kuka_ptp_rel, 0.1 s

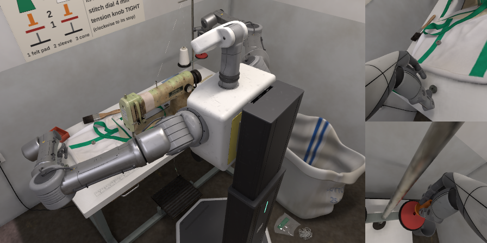R joints 59 73 -55 45 -107 55 -154, 731 -665 945, 0 0 -100, 80 -60 0, 6, tips 17 38 134, 25 60 135, 6 61 135, -11 47 60. L joints 40 72 -52 90 99 -43 -32, 645 437 798, 0 0 -100, -69 73 0, 17, tips 16 -27 122, 18 -74 123, 7 -47 80, -11 -43 71. Torso joints 689. Base. Camera -370 647 1776, 53 -53 -66, -73 -68 -4

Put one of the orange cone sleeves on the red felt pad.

R: PTP_REL {A1 -0.69, A2 -0.45, A3 -0.10, A4 -0.29, A5 -0.04, A6 -0.89, A7 0.15}
R: GRIP(0.0)
L: GRIP(17.1)
